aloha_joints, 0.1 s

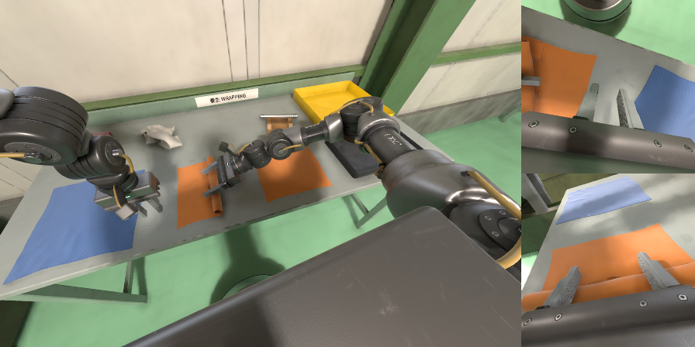R joints 78 32 -108 102 -6 7 -110, 517 19 27, 9 90 -42, 99 -10 0, 90. L joints 125 19 -130 126 -50 13 -170, 429 170 91, 0 -1 -100, 0 100 -1, 30. Torso joints 635. Base. Head -22 52. Camera 119 -28 524, 57 -23 -79, -37 -93 0
[2.179, 0.331, -2.261, 2.194, -0.872, 0.221, -2.974, 0.27, 1.360, 0.556, -1.880, 1.780, -0.109, 0.125, -1.916, 0.81, 0.635, 0.000, 0.000, 0.000, -0.380, 0.904]

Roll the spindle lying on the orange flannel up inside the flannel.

[2.179, 0.331, -2.261, 2.191, -0.872, 0.223, -2.977, 0.28, 1.354, 0.550, -1.882, 1.773, -0.109, 0.120, -1.923, 0.81, 0.634, 0.000, 0.000, 0.000, -0.380, 0.904]
